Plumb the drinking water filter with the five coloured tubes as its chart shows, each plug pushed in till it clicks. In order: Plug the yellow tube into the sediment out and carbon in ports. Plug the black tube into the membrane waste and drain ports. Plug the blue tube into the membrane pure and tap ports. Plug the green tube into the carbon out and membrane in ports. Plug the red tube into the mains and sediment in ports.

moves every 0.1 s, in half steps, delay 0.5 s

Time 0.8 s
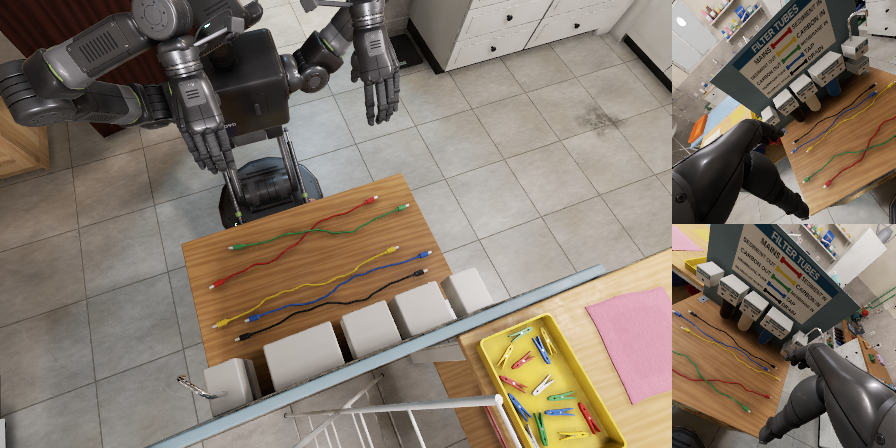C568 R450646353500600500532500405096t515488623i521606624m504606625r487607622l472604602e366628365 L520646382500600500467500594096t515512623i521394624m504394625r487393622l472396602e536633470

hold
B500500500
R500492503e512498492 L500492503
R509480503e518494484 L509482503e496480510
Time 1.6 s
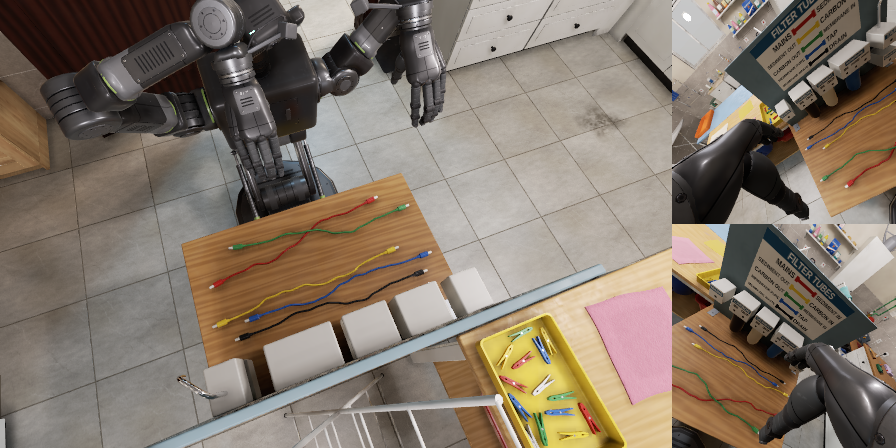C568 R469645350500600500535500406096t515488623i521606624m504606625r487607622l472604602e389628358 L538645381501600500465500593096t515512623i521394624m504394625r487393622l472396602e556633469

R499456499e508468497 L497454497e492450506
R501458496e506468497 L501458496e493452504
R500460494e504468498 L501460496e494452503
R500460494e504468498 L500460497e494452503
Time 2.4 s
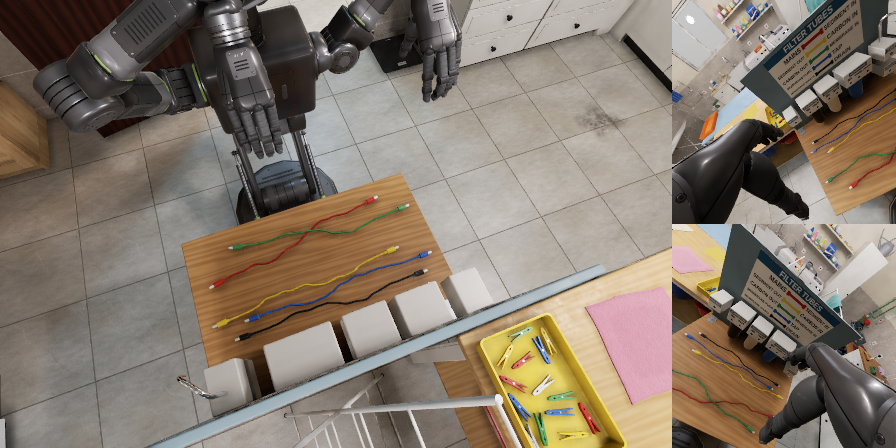C568 R470627351500600499535500406096t515488623i521606624m504606625r487607622l472604602e395618355 L540627382500600499465501593096t515512623i521394624m504394625r487393622l472396602e552614472

R498502496503500500500
hold
R497496500500500500500
hold
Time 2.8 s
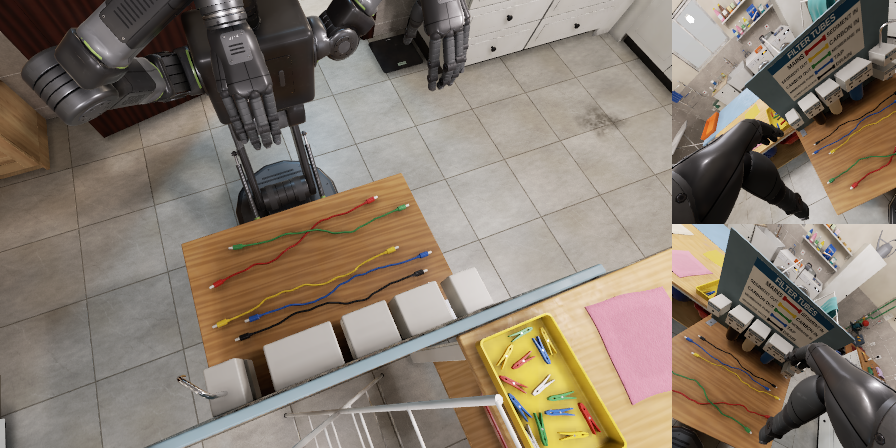C568 R470619350500600499535500406096t515488623i521606624m504606625r487607622l472604602e396611354 L540619381499600500464500593096t515512623i521394624m504394625r487393622l472396602e552604473

E490504
R499498499 E465514
E437525
E420532
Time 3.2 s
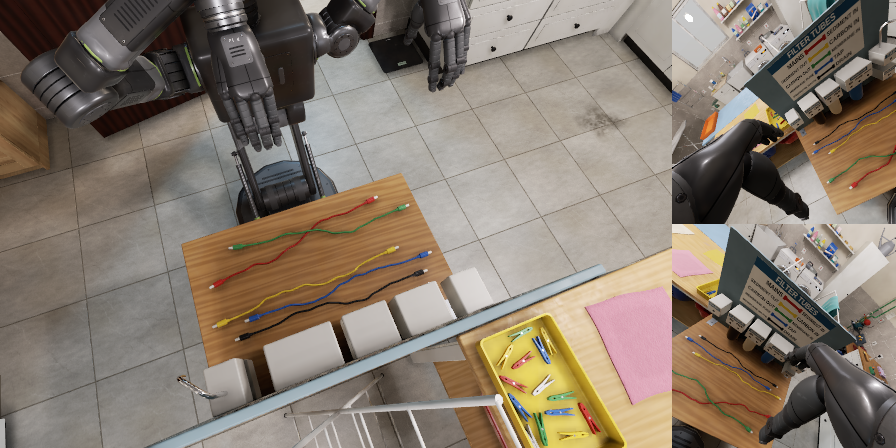C568 R471620350500600501535501406096t515488623i521606624m504606625r487607622l472604602e396611353 L540620381499600500464500593096t515512623i521394624m504394625r487393622l472396602e552602473

E425530
E450520
hold
hold
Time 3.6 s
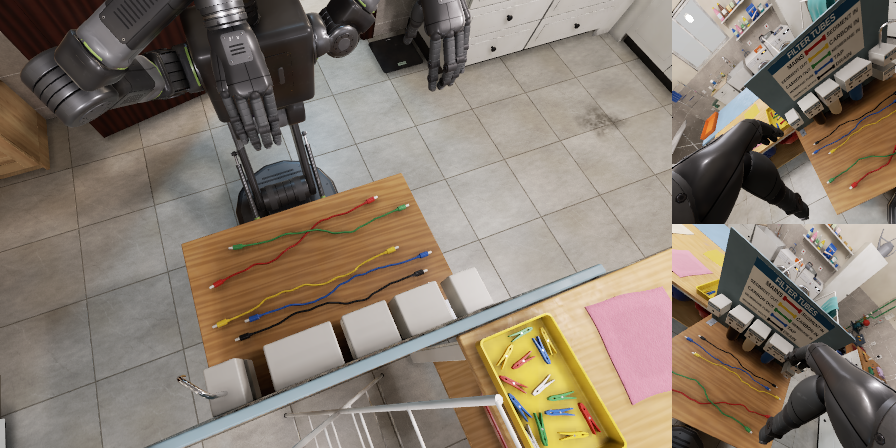C568 R471620350500600500535500406096t515488623i521606624m504606625r487607622l472604602e396611353 L540620381499600500464500593096t515512623i521394624m504394625r487393622l472396602e552602473

hold
hold
hold
hold
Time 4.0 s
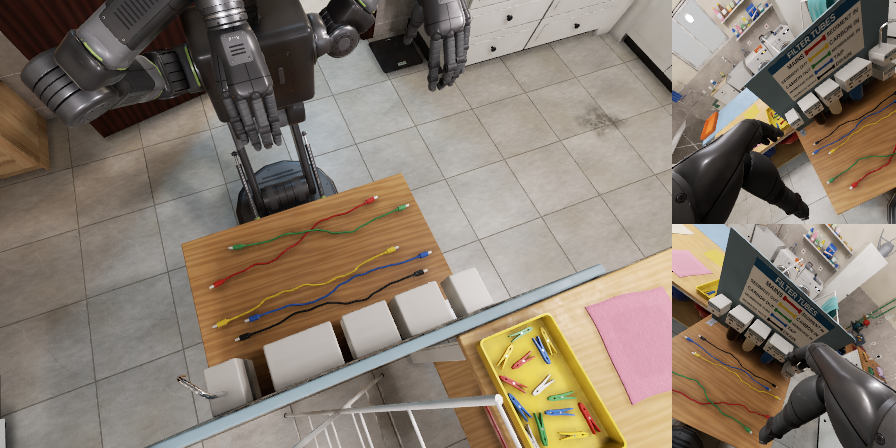C568 R471620350500600500535500406096t515488623i521606624m504606625r487607622l472604602e397611353 L540620381499600500464500593096t515512623i521394624m504394625r487393622l472396602e552602473

hold
Li499500500m500507500r500502500
Li497500500m500533494r500520501l501508504
Li495500500m501555473r501551487l503537506
Li495500500m502550457r502562457l507561486
Lm502527461r502541448l506553460
Lr502515463l505526456
Lm500502492l500504474
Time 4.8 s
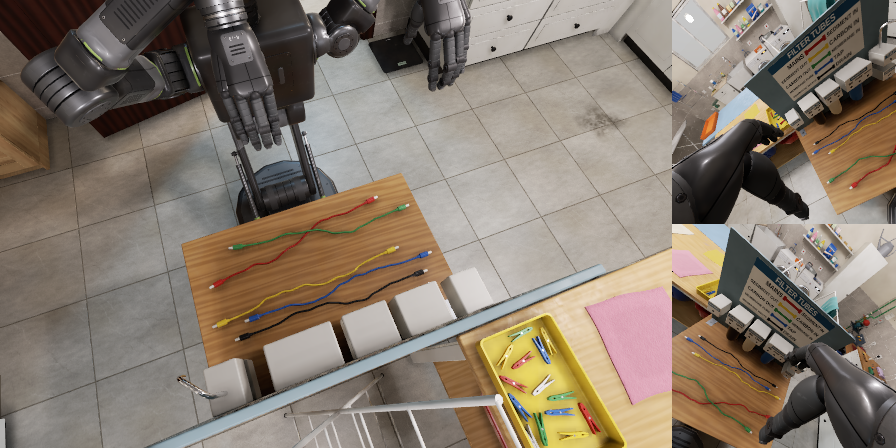C568 R471620350500600500535500406096t515488623i521606624m504606625r487607622l472604602e397611353 L540620381499600500464500593096t515512623i521394624m504395625r487394622l472396602e552602473

Lm500501495r500500498l500500492
Lr500500498
Lr500499496l500499496
Ri499500500m500490500r500497501 Lm500500499r500500498l501500498
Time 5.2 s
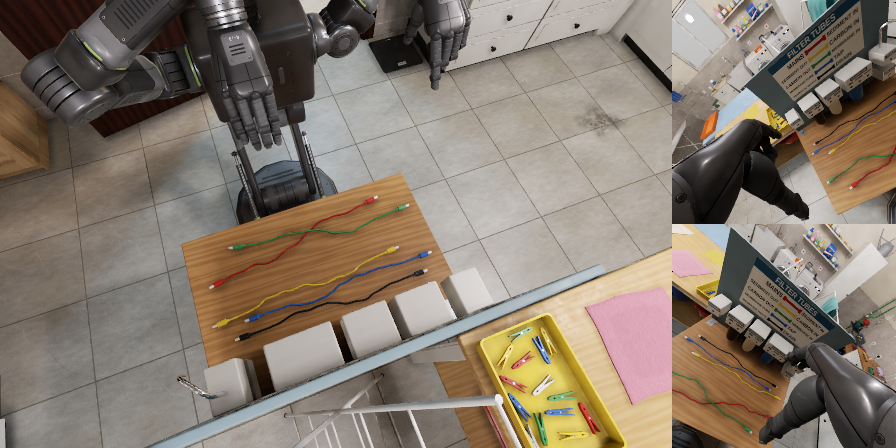C568 R471620350500600500535500406096t515488623i521606624m504606625r487607622l472604602e397611353 L540620381499600500464500593072t515512623i515395624m506455585r489459583l478457589e552602473

Ri497500500m500466493r500476499l501488505 Lr500500498l500500498
Ri495500500m501445471r501442481l504457504 Ll500500499
Ri495500500m502451457r502441455l507438480
Rm502474462r503463450l506451456
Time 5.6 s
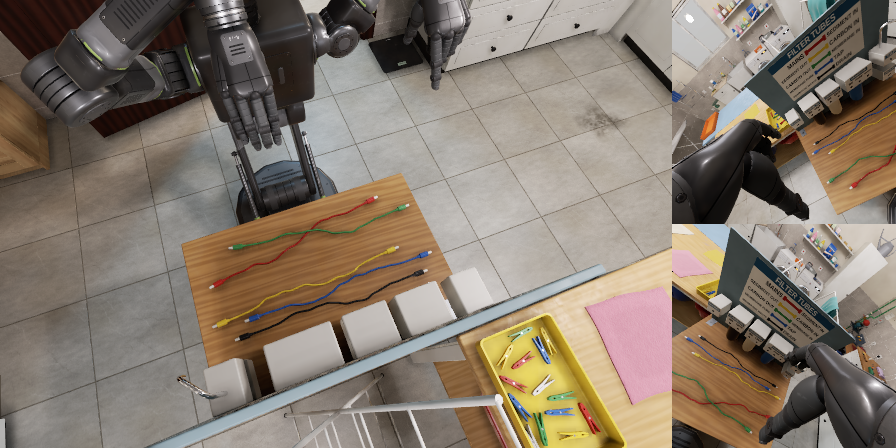C568 R471620350500600500535500406096t515488623i521606624m504606625r487607622l472604602e397611353 L540620381499600500464500593072t515512623i515395624m506457575r490460569l479462564e552602473

Rm501493480r502489468l503479457
Rm500498493r501499489l500498479
Rm500500495l500500495
Rm500500496r500501496l500501496
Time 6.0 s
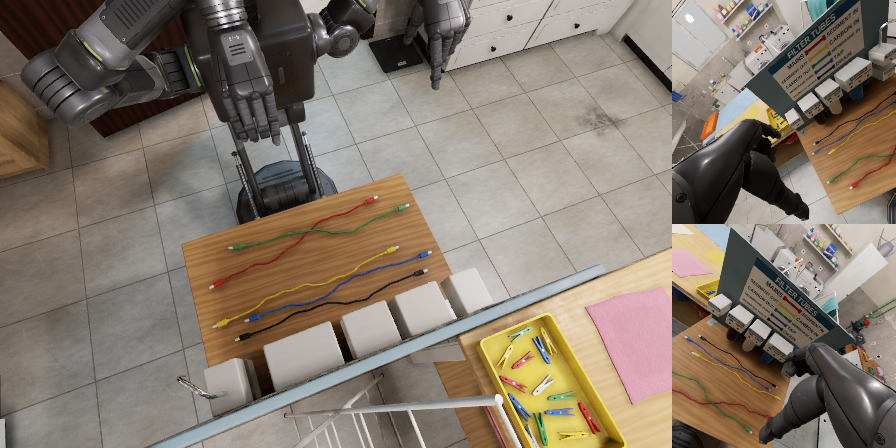C568 R471620350500600500535500406085t515488623i518605624m505570616r487576619l473587608e397611353 L540620381499600500464500593072t515512623i515395624m506457575r490460566l479461561e552602473

R493504495504502495500t500505502i500489502 L503502503500498500500t500495502i500511502
R486510486512508490500t500511502i500483502e469506497 L510508514498496499500t500489502i500517502
R476520474523514483500t500511501i500484501e445508498 L516516530496494500500t500489501i500516501
R467528464533520474500t500512500i500489500e421514500 L524524543493490502500t500488500i500511500
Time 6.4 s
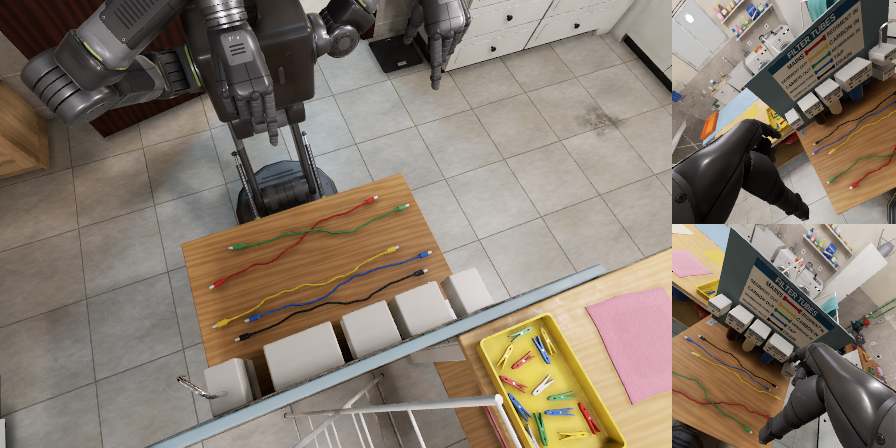C568 R471620350500600500535500406072t515488623i515605624m506544578r490539571l479538563e397611353 L540620381499600500464500593072t515512623i515395624m506457575r490460566l479461560e552602473

R461538457543526467500t500510500i500489500e411532492 L530534550492488503500t500490500i500511500
R456544453548532463500t500511500i500489500e415554481 L532540551492490505500t500489500i500511500
R456548453550534463500t500511500i500489500 L527544540492492505500t500489500i500511500
R458550452550534465500t500510500i500495500 L525550531493494508500t500490500i500505500
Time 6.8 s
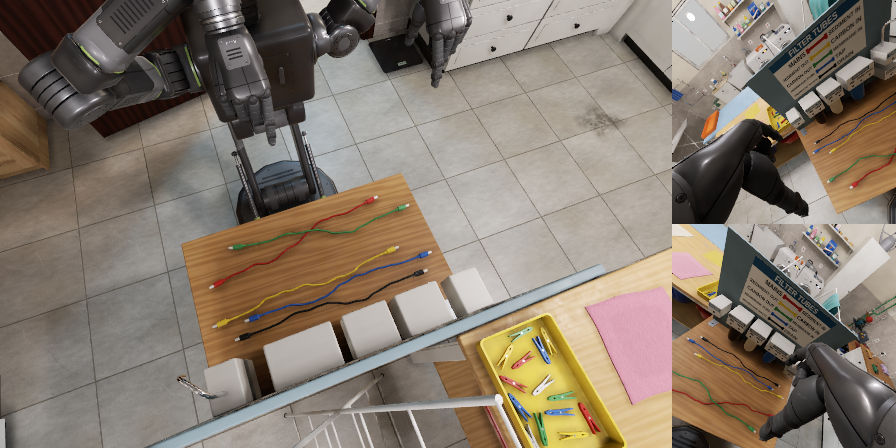C568 R470621349503600504533503406062t515493624i515595626m506544575r490540567l478539560e394611352 L542621382499600499463500593061t515507624i515405626m506457575r490460566l479461560e553603475

R463550456551536466500t500510500i500495500 L518552520494496511500t500490500i500505500
R466552461551538468500t500505500i500499500 L514552509496500511500t500496500i500501500
R469552464550538470500t501512498i502483496m500500499r500500498l501500499 L510550502498502512500t501488498i502517497m500500499r500499499l500500498
R470552465552538471500t500501500i500498500m501500500r500500499l501500500 L507552494497504514500t500499500i500502500m500499500r500499500l500500499
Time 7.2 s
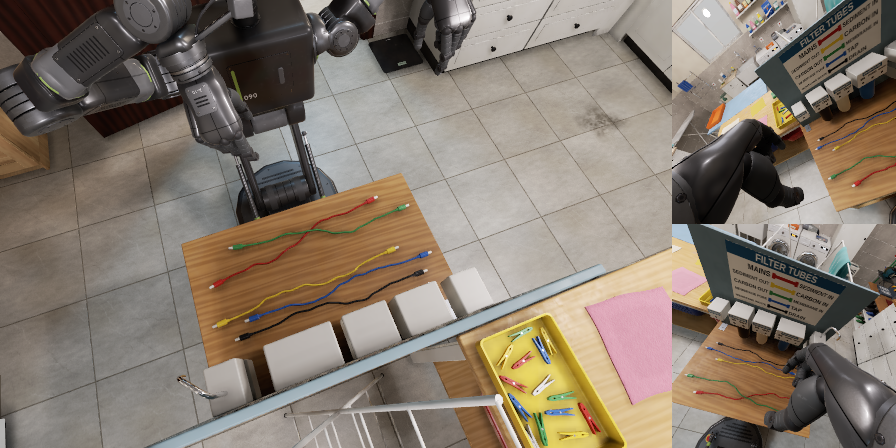C568 R463628342528591529519525405040t515507625i515579626m506544575r490540567l478539560e377618350 L548628392497600493456505590040t515493625i515420626m506457575r490460566l479461560e560615485

R475552465552538471500t500506499i500495499m501500500 L505552487498506516500t500494499i500505499
R479552466552538471500t499499500i498507501m500500501 L505552482500508517500t499501501i498493501m500500501r500500501
R482552469551538472500 L504552478502510518500i499496500
R484552470553538473500i500504501 L502552473501510520500
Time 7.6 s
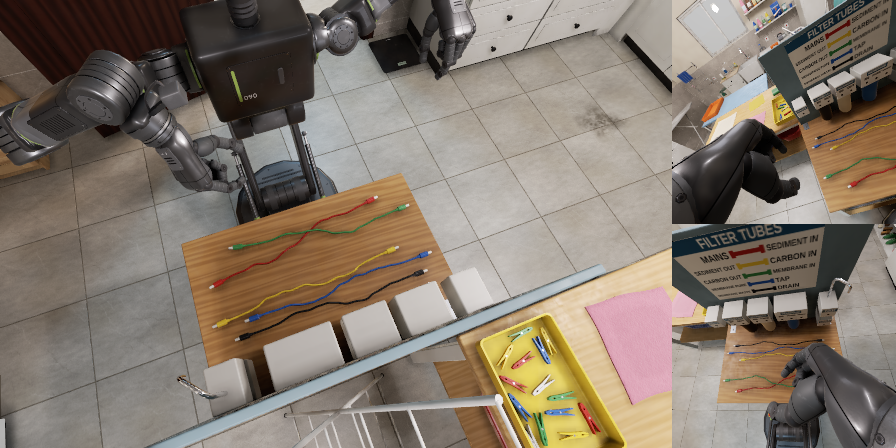C568 R457638334559565548505556417025t515519625i515573626m506544574r490540567l478539560e362634348 L552639397490599487454507588025t515482625i515427626m506457574r490460566l479461560e568631490

R485550471551538472500 L502552471501510520500t500501500
R488548470551540472500 L504554472501510520500
R489548472552540471500 L505556470501510520500
R493546474552540471500 L503554469501510520500
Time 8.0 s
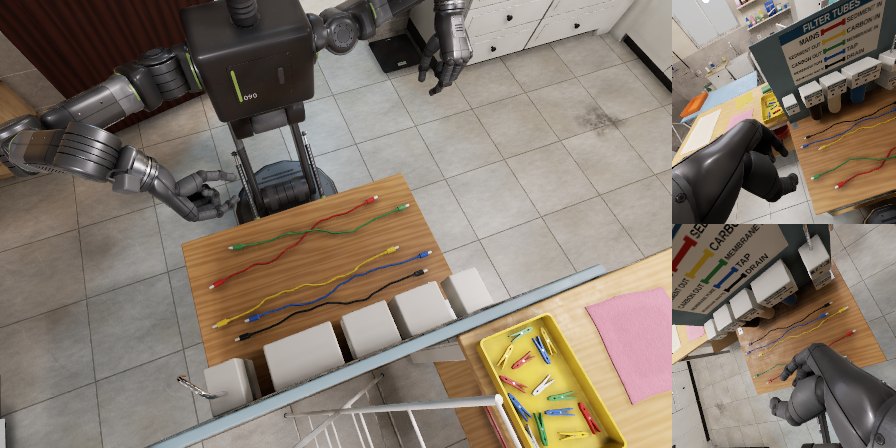C568 R453648327583531546500583444016t515524624i515567625m507544574r490540566l479539559e349648350 L553650395478597486457503590017t515476624i516433625m506456574r490459566l478461559e575646486

R493544474551538472500 L503554469502508518500
R493544474552538471500 L503556469501508515500e502534490
R492542476552540471500 L503554469498508512500e500530489
R493540478551540472500 L501552468498508510500e501530492
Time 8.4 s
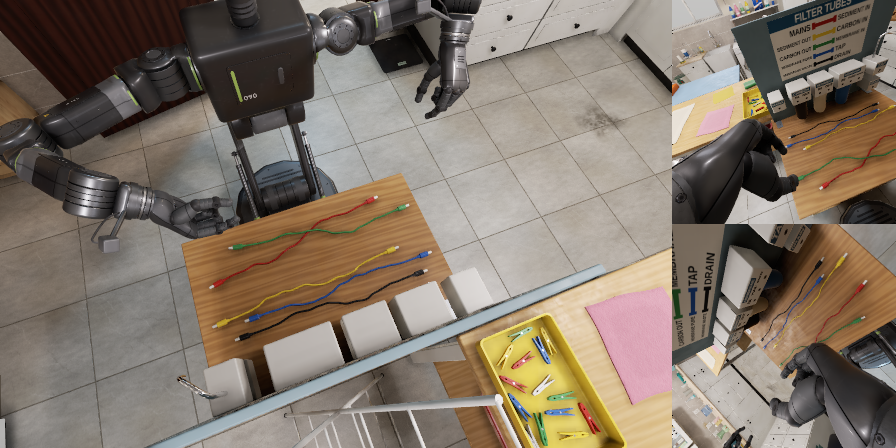C568 R450658320597498525508597478020t515523624i516571626m506544575r490540566l479539559e340658356 L553661389463592490464496593020t515478625i515429625m506456575r490460566l478461559e580660480

R495538479552540471500 L501552468497506507500
R495538479550538470500 L499550470496506505500
R493538478550538470500 L497546469496506500500
R493536480550540470500 L495544468493506495500
